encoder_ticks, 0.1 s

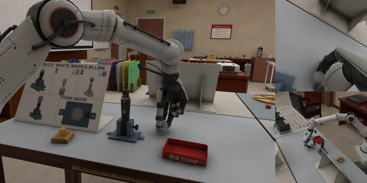R joints 11 39 66 -14 71 -41, 733 -96 44, -37 -4 -93, 92 14 -37, 44, tips 21 30 176, 34 95 179, 9 96 178, -14 61 79, -31 60 72. Torso joints 344. Camera 40 -477 364, 78 58 -23, 60 -80 3
2172,2488,2803,1894,2862,1577,44,21,30,176,34,95,179,9,96,178,-14,61,79,-31,60,72,344

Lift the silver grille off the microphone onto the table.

2171,2488,2804,1893,2860,1585,45,21,29,176,34,96,179,9,97,178,-14,61,79,-31,60,72,344
